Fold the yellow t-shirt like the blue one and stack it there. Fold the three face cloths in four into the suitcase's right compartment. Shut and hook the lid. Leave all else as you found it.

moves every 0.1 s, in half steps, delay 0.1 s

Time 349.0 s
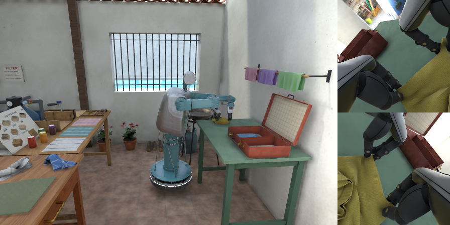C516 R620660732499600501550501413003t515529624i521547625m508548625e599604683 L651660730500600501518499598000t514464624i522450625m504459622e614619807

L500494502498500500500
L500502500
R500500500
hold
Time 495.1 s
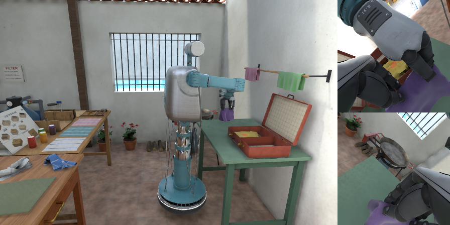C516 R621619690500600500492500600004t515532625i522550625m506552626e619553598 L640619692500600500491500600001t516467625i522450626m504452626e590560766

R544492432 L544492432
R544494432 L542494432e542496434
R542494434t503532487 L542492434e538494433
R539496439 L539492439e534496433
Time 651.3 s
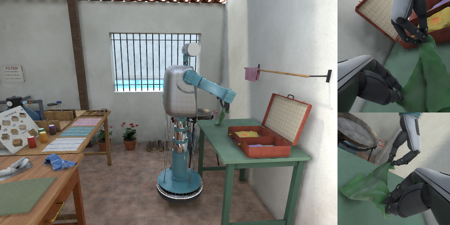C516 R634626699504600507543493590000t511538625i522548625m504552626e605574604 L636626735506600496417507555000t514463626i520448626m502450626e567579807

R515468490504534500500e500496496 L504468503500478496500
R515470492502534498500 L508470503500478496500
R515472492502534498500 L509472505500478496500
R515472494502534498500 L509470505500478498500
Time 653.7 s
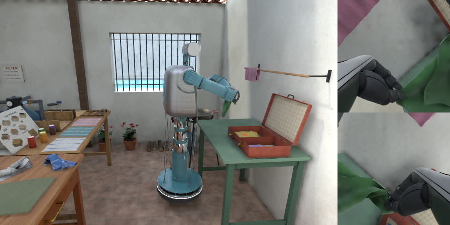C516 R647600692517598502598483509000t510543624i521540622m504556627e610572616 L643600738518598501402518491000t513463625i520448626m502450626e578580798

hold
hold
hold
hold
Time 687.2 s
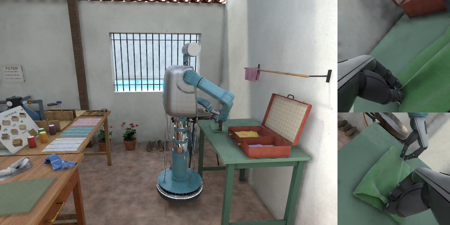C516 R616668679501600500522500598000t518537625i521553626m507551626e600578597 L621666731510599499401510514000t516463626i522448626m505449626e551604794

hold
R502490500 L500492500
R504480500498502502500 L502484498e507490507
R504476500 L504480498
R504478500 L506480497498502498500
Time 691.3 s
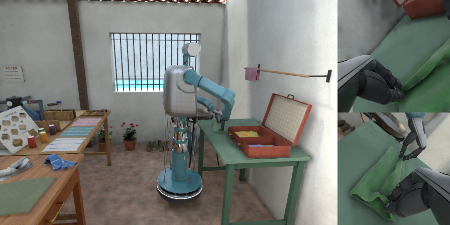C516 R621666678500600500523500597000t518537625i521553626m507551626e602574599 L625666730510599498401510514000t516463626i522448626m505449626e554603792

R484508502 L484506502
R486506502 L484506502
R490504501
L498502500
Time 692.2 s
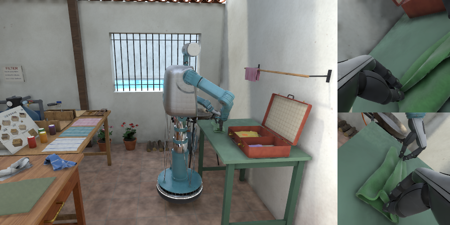C516 R617666679500600500523500597000t518537625i521553626m507551626e600577597 L622665730510600499401510513000t516463626i522448626m505449626e552603793

R505442505500494500500e518454496 L497444504501492506500
R505442505500494500500e518452496 L499444504501492506500
R505442505500494500500 L499442504500492504500
R505444505 L494444503500492504500e517486508
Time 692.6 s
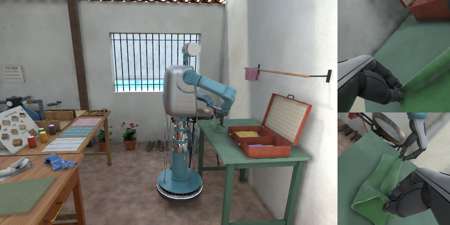C516 R618653680500600500519500598000t518537625i521553626m507551626e603568596 L621653732506600500400506507000t516463626i522448626m505449626e554601795

R505444505 L492444503501492506500
R504444503 L490444503501494506500
R504442503 L490444503501494506500
R505442505 L490444503501492506500
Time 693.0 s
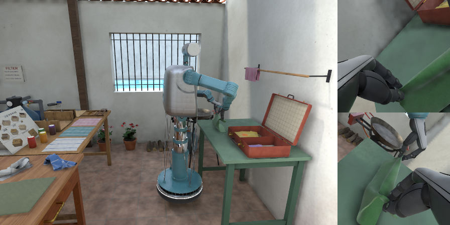C516 R619641681500600500517500599000t518537625i521553626m507551626e605560594 L620641732503600500400503502000t516463626i522448626m505449626e557598797

R505444505 L492444501499492504500
R504444503 L492444503499492504500
R502444504 L490444503501492506500
R504444503e502462498 L490442503501492506500
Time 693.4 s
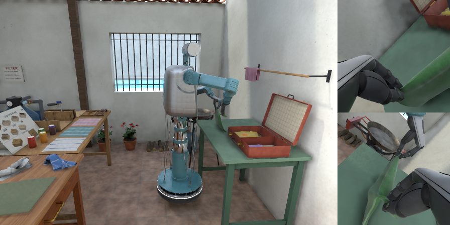C516 R620629682500600500517500599000t518537625i521553626m507551626e605553592 L618629733500600500400500496000t516463626i522448626m505449626e560596797

R504446503 L492446503501492506500
R500452502 L492452501
R496460500 L492460499
R496464500 L492464499e520488500
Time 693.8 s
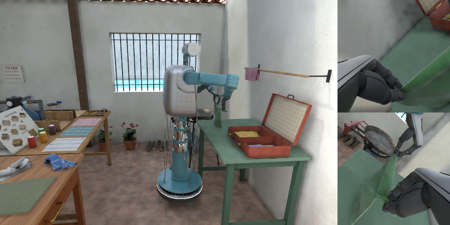C516 R621618682500600500517500599000t518537625i521552626m507551626e605546591 L616618734497600500400497491000t516463626i522448626m505449626e565595795

R496472500 L494472499
R500502500 L498502500
R506534499 L504534500
R506552501 L508552501
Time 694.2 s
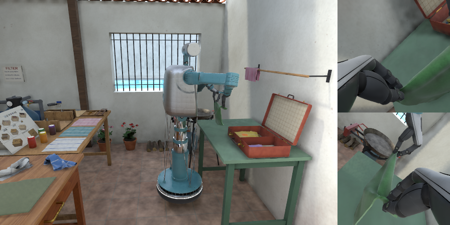C516 R620613682500600500517500599000t518537625i521553626m507551626e605544591 L614613734497600500400497491000t516463626i522448626m505449626e568593794

R508554501 L510552503
R518544502 L519544504
R527536503e508512517 L527536505
R533532504 L533534504
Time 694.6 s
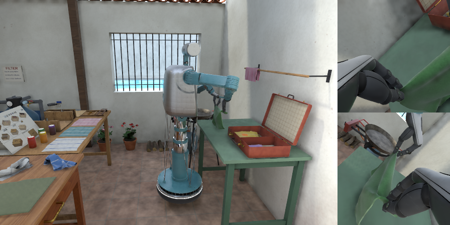C516 R623624683500600500517500599000t518537625i521553626m507551626e606550593 L617623734496600501400496491000t516463626i522448626m505449626e564595795

R533532504 L535532504
R533532504 L533532504
R532532502 L533532504
R533532504 L533532504
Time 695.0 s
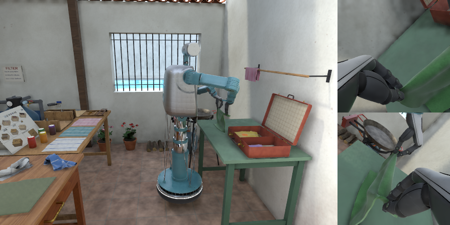C516 R629631683500600500517500599000t518537625i521553626m507551626e608553597 L624630735496600501400496491000t516463626i522448626m505449626e564596794

R533532504 L535532504
R532532502502506498500 L535532504500500496500
R534532502506514497500 L535532504499500494500
R532532502508516497500 L533530504501500492500
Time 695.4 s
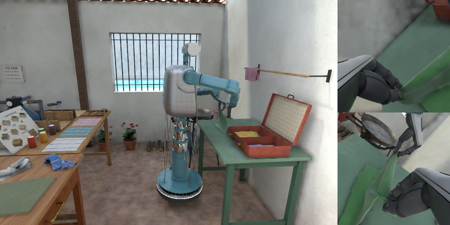C516 R636637684500600501519499598000t518537625i521553626m507551626e609558600 L631637735497600500400497491000t516463626i522448626m505449626e565597792

R532530502508516497500 L533530504501500492500e505502493
R534530502508516497500 L535532504501500492500e507502493
R535532504508516497500 L535532504499500494500
R535532504508518497500e500520516 L535532504499500494500
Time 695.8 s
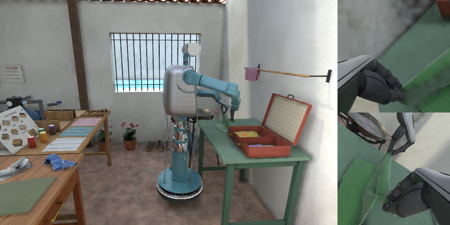C516 R643644684502600506530494595000t518537625i521553626m507551626e608563602 L639644736502600501400502491000t516463626i522448626m505449626e566598790

R534532502508518497500e500520516 L535530504501500492500
R534532502508516497500 L533530506501500492500
R534532502506514497500 L533532504501500492500
R534530502504510498500 L535530504501500494500
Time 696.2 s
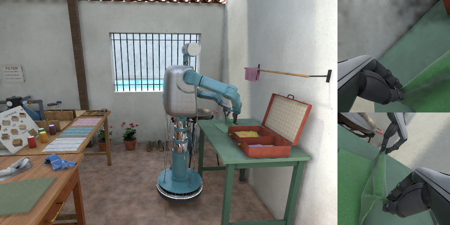C516 R651651685505599511541488590000t518538625i521553626m507551626e608568606 L646651737507600501401507491000t516463626i522448626m505449626e567600787

R535530504 L535528504499500494500
R537530504 L537526506499500494500
R535530504 L535526506501500494500
R535530504 L535528504501500492500
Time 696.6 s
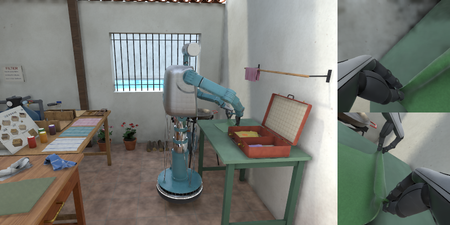C516 R658657686506599512545486588000t518538625i521553626m507551626e606576611 L654657737511599501401511491000t516463626i522448626m505449626e569601783

R535528504 L535528504501500492500
R535528504 L535528504501500494500
R533528504 L533524504499500494500
R518520502 L520516502
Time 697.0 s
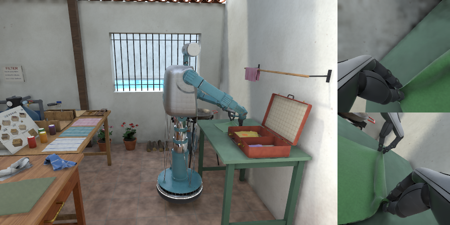C516 R666663686506599513545486588000t518538625i521553626m507551626e604585621 L662663738515599502402516492000t516463626i522448626m505449626e572601777

hold
hold
hold
R502500500
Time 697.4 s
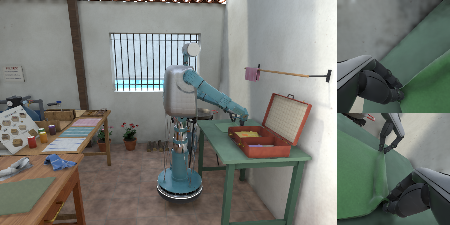C516 R668666687506599513545486588000t518537625i521553626m507551626e603587626 L664665738517599502402517492000t516463626i522448626m505449626e573602775

hold
Rt501528488i499484493m497491495 L500498502t502471487i497516492m499508495
R500498500t499512495i500497498m497501498 L502498502t501488494i498501498m499497498
R500496500t497493499i499513501m498511499 L504496501t499508499i499491499m500486500
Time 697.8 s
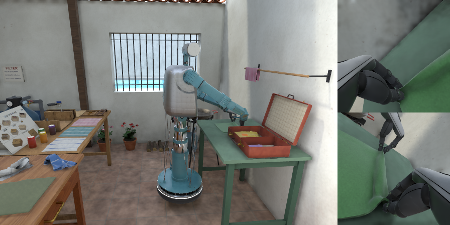C516 R668666687506599513545486588000t518537625i523552626m506551627e603587626 L664665738517599502402517492000t516462626i523448626m505449626e573602775

R500496500t496485499i498516500m500514499 L504496500t499515499i499485500m501482500
R500496500t497483500i498516499m500514499 L504496500t500517500i499483500m500484501
R500496500t499490500i499509499m500511500 L504498500t500510500i499489500m500493500
R500496500t500497500i499503500m500505500 L504498500t500503500i500496500
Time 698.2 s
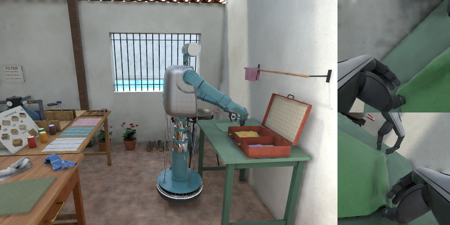C516 R668665687506599513545486588025t515526624i522567626m504565625e603586625 L665664738517599502402517492027t515474624i522433626m504431625e574601775

L504496500
R500496500t500501500 L504496500t500499500i500501500
R500496500 L504496501
hold
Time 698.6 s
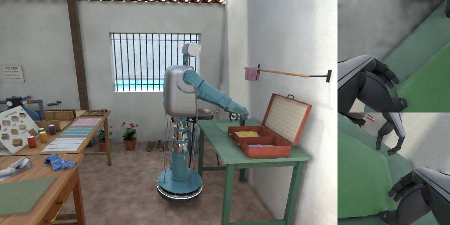C516 R668664687506599512545486588032t515523624i521570626m504570625e604586625 L666664738517599502402517492033t515477624i521429626m504429625e574601775

hold
hold
hold
Re494508499
Re488516501
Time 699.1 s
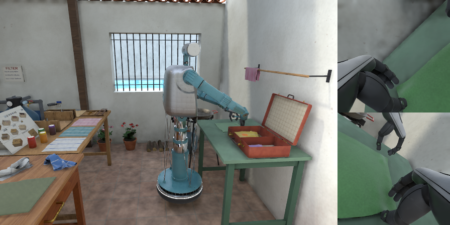C516 R668664687506599512545486588032t515523624i521570626m504570625e604586625 L666663739517599502402517492032t515477624i521430625m504429625e575601775

Re486520504
Re484520504
Re485522506
Re485520508
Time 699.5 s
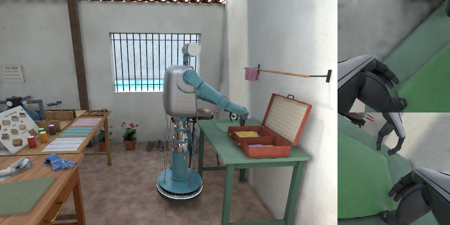C516 R668664687506599513545486588032t515523624i521570626m504570625e601590625 L666663739517599502402517492032t515477624i521430625m504429625e575601775

R500500500e483520510
R500496500t500498500i500502500m500502500e485518510 L500496500t500503500i500497500m500497500
R498480500t500493500i500507500m500507500e491510491 L500480500t500507500i500493500m500493500
R498462500 L498464498m500494500
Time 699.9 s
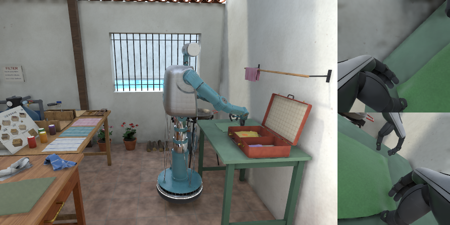C516 R668663687506599513545486588034t515522624i521571626m504571625e598594627 L666663739517599502402517492036t515478624i521428625m504428625e575601775

R498454498 L498456498
R494456499500502500500 L496458499e503488522
R478466499498514502500 L480468498500500502500e495492525
R459478497497528504500 L459480497501500506500e483498526
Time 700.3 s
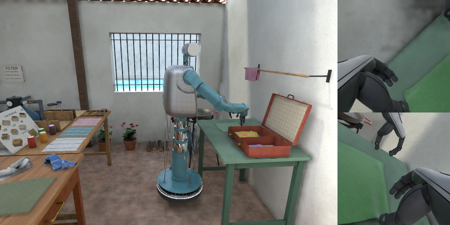C516 R667654686507599512547486587045t515517624i521577626m504577625e598593621 L665654738517598502402517492046t515484624i521423625m504423625e575599778

R449484496497534504500 L451484494499500506500e479502525
R449484498499536504500 L451486494499500506500
R449486498499536506500 L451486494499500508500
R451486498499536506500 L451486494499500508500
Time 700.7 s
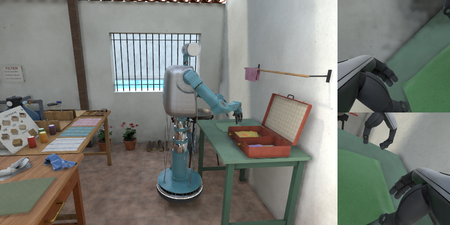C516 R656650686506600508567490574045t515517624i521577626m504577625e591597611 L655650737513599501401513492046t515484624i521423625m504423625e571599784

R451486496497536504500 L451484496499500508500
R451486498497536504500 L451486494499500508500
R451484498497536504500 L451486494499500508500
R451484498497536504500 L451486494501500506500
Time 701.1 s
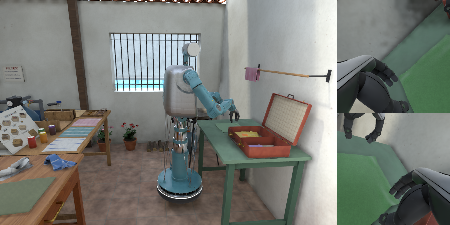C516 R646647685504600505584494554045t515517624i521577626m504577625e583603609 L644647736508600501401508491046t515484624i521423625m504423625e567599788

R449486498495536505500 L451486496501500506500
R449486498495536505500 L451484494499500508500e488494516
R451486496497536504500 L451486496499500508500e490494515
R455486497497534504500 L455486495499500508500
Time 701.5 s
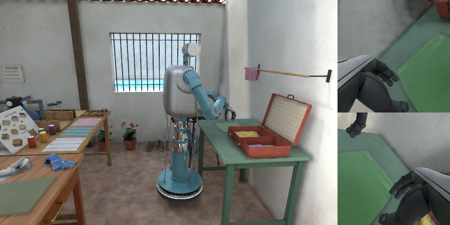C516 R635644685502600502595498530045t515517624i521577626m504577625e576609613 L634644735503600500400503491046t515484624i521423625m504423625e563599791

R472492499497522504500 L471492495
L490496499
R498502500
hold
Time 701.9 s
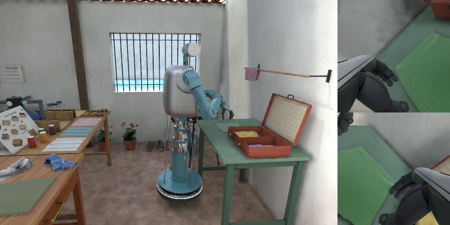C516 R630642684500600500599500517045t515517624i521577626m504577625e573611616 L628642735500600500400500491046t515484624i521423625m504423625e561599793

R502502500t500501500i500499500m500499500 L504504500t500498500i500501500
R516518502500502500500 L514518502t500499500m500501500
R533532504500504500500 L529532505
R541540505500504500500 L535540506
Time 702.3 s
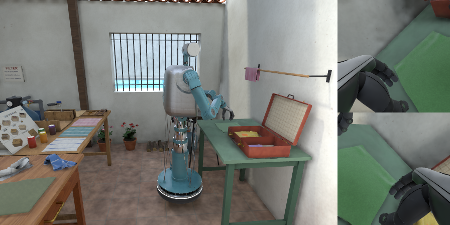C516 R632645684500600500599500516044t515517624i521576626m504576625e573611617 L630645735500600500400500491044t515483624i521423625m504423625e561599793

R543542505500504500500e514494514 L535542506
R541540505500506498500e514494516 L535542506
R541540505500506498500 L535540506
R541542505500506500500 L535540506
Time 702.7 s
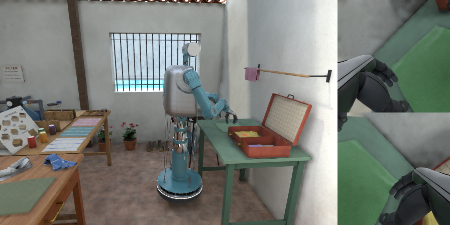C516 R641654685500600500599500512044t515518624i521576626m504576625e576610621 L638654736500600500400500491044t515483624i521423625m504424625e564600789

R539540503 L533542506
R531542502502502498500 L527542505
R522542501502502498500 L521542504
R516542502 L516542502
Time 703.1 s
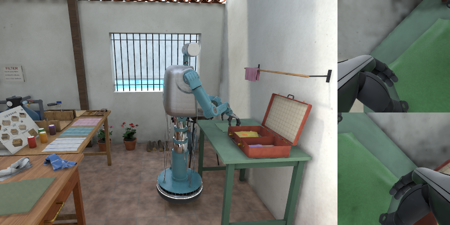C516 R649663686500600500600500510044t515518624i521576626m504576625e579610625 L644663737500600500400500491044t515483624i521423625m504424625e566602785

R514538502 L514540500
R510526501 L508526501
hold
hold
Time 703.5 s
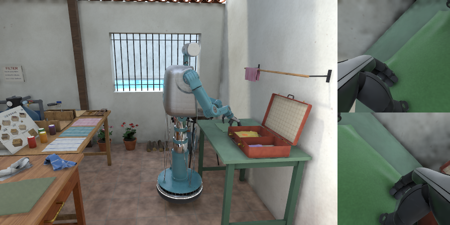C516 R651669686500600500600500509044t515518624i521576626m504576625e579610629 L647669737500600500400500491044t515483624i521423625m504424625e567603781

hold
R500502500 L500502500
R500504500
R500504500 L500504498
R500506500
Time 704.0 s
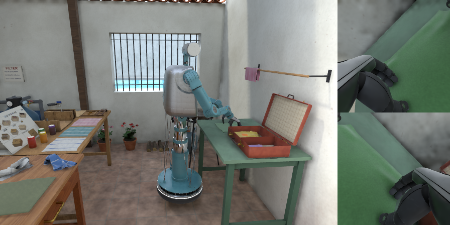C516 R651670686500600500600500509044t515518624i521576626m504576625e579610629 L647670737500600500400500491044t515483624i521423625m504424625e567603781

R500506500 L500502500
R498506500 L500504500
R498506500
Rt501500500 L500504500
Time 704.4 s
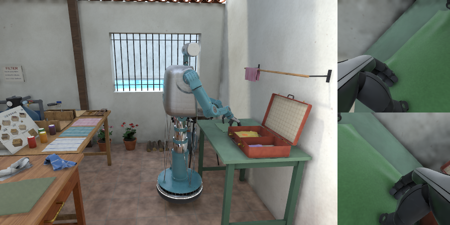C516 R651670686501600500600499509044t515517624i521576626m504576625e579610629 L647670737500600500400500491044t515483624i521423625m504424625e567603780

R500506500i500500499
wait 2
Rm500501500
hold
Rt501505500i500496500m500496500 Lt500495500i500505500m500505500
hold
Rm500496500 L498506500i500505500m500505500
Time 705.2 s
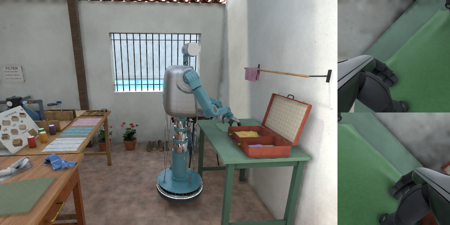C516 R651670686500600500600500509043t515518624i521576625m504575625e579610629 L647670737500600500400500491042t515482624i521425625m504425625e567603780

Rt500505500i500497501m500496501 Lt500496500i500505500m500505500
Ri500497501m500496501 Lt500496500i500505500m500505500
Rt500505500i500496500m500495500 Lt500496500i500505500m500505500
R498508498t500505500i500494500m500494500 L500506502t500495500i500506500m500505500
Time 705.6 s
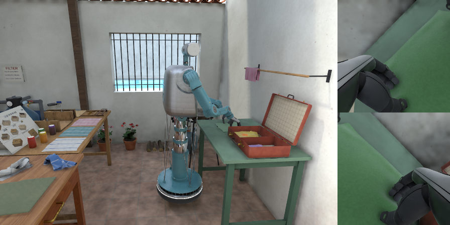C516 R651670686501600500600499509034t515522625i521572626m504570626e579610629 L647670737501600500400501491032t515478624i521431626m504431625e567604780

Rt500505500i500494500m500494500 Lt500495500i500506500m500505500
Rt500505500i500495500m500495500 Lt500495500i500506500m500505500
R500506498t501506500i500494500m500494500 Lt500494500i500507500m500505500
Rt501506500i500494500m500494500 Lt500494500i500507500m500505500
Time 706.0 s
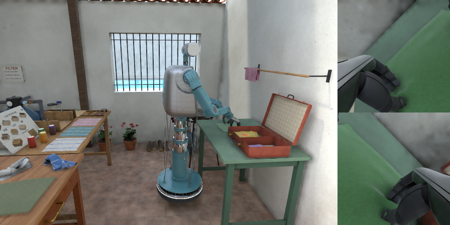C516 R651670687501600500600499509023t515526625i521566626m504563626e579610629 L647670737501600500400501491022t515474625i521437626m504437625e567603780

Rt500506500i500494500m500494500 Lt501494499i500507499m500505500
Rt500506500i500493500m500494500 Lt501494499i500508499m500505500
Rt500507500i500493500m500494500 Lt500494500i500507499m500505500
Rt500507499i500493499m500494499 Li500506499m500505500
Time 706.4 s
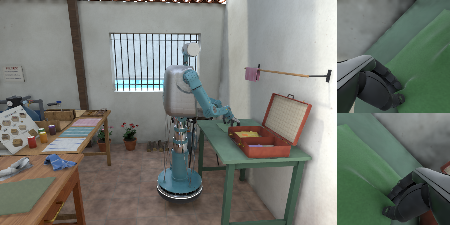C516 R651670687501600500600499509011t515531625i521559626m504556626e579610629 L647670737501600500400501491009t515468624i521444626m504444625e567604780

Rt500509499i500492499m500494499 Lt500494500i500506499m500505500
Rt500504499i500492499m500494500 Lt500492499i500506499m500505500
Ri500492498m500495500 L498506502t500497499i500506499m500506500
Rt501516495i499490496m500496497 L498506502t501491498m500503499
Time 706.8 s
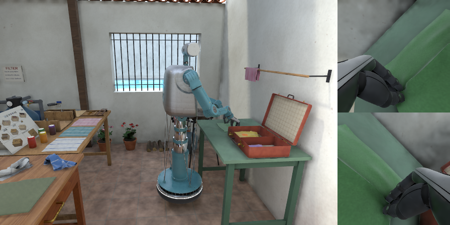C516 R651670687501600500600499509003t515534626i521553626m504551626e579610629 L647670737501600500400501491003t515466626i522448626m504448626e567603780

Rt502527491i498485494m501493496 Lt502480493i498511495m500506496
Rt504534486i497481491m501491494 Lt503470488i497517492m501508494
L498504502t503467486i497519491m501510494
L500504502
